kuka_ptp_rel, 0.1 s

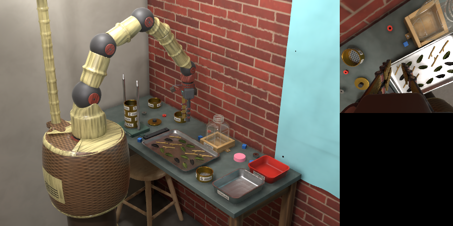R joints 3 27 32 84 0 37 27, 631 -31 887, 0 0 -100, -51 -86 0, 32. Torso joints 260. Base. Camera -989 -1632 2046, 61 65 -45, 73 -68 0

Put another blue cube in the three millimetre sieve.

PTP_REL {A1 1.57, A2 2.50, A3 -0.34, A4 -2.17, A5 0.00, A6 0.14, A7 3.48}
